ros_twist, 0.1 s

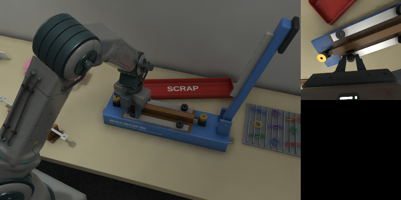R 480 -105 83, 0 0 -100, -8 -100 0, 29. Base. Camera -138 -466 951, 60 29 -75, 45 -89 2

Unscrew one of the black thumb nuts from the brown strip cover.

twist: {linear: {x: 0.000, y: 0.000, z: 0.000}, angular: {x: 0.00, y: 0.00, z: 0.00}}
gripper: {position: 0.039}
cmd_vel: {linear: {x: 0.001, y: 0.000}, angular: {z: -0.01}}
